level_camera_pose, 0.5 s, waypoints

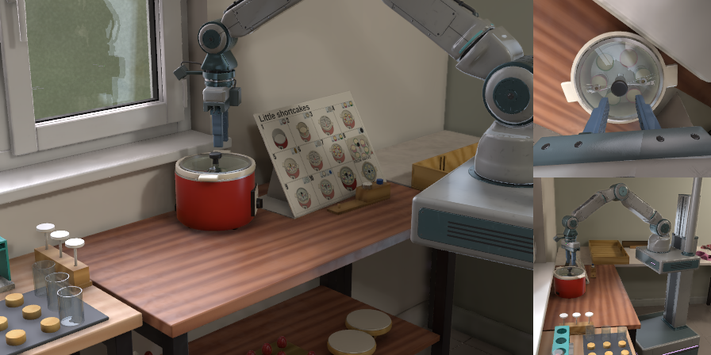R -103 472 1749, 0 100 0, 17 0 99, 39. Base. Camera 1343, 0 31 95, 100 1 0
R474618687500600500517500599039 B500500500

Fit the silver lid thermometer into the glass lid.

R504618694501600500517500599039
